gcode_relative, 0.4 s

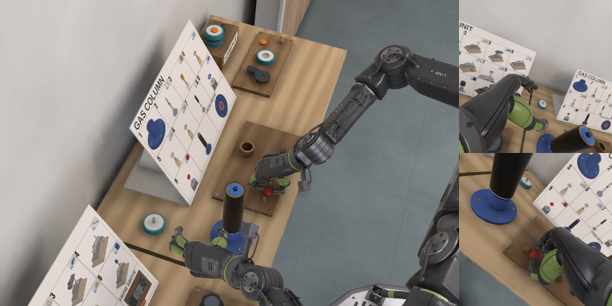R 503 3 24, 0 -1 -100, 94 34 0, 8, tips 18 30 106, 18 62 108, 7 43 70, -10 40 62, -21 40 56. L 523 318 237, 49 -69 -53, -82 -57 -1, 73, tips 15 -3 124, 24 -91 125, 6 -91 125, -10 -40 66, -22 -39 59. Base. Camera 153 937 1427, 28 -56 -78, -87 -49 4

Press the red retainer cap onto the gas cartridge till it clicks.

T1 G91 G1 X2.3 Y15.7 Z54.5 A0.0 B0.0 C0.9 S0.0
T1 M100 (middle) 0.0 0.1 -3.1
T1 M100 (ring) 0.1 0.5 -2.8
T1 M100 (little) -0.4 0.3 -2.3
T2 G91 G1 X0.0 Y0.0 Z0.0 A0.0 B0.0 C0.0 S73.2
